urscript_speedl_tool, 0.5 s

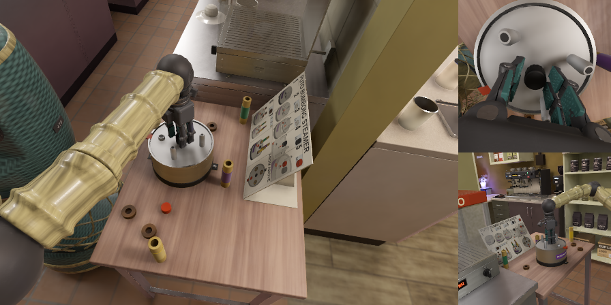R -93 612 524, 0 100 0, 69 0 -72, 44. Camera 756, 8 79 60, 100 -10 0

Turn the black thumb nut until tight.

speedl(in_tool([-0.001, -0.001, 0.000, 0.00, 0.00, -1.95]), a=5)
rq_move(156)
